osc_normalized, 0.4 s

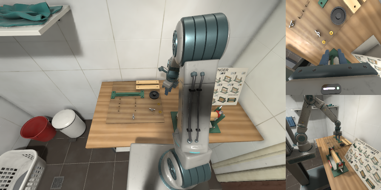R 498 -6 975, 0 0 -100, 76 -65 0, 28. Base. Camera -1 152 1567, 62 1 -78, 2 -100 0

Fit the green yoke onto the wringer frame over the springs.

[0.199, 0.543, -0.097, 0.001, -0.004, 0.345, 0.49, 0.000, 0.000, 0.000]
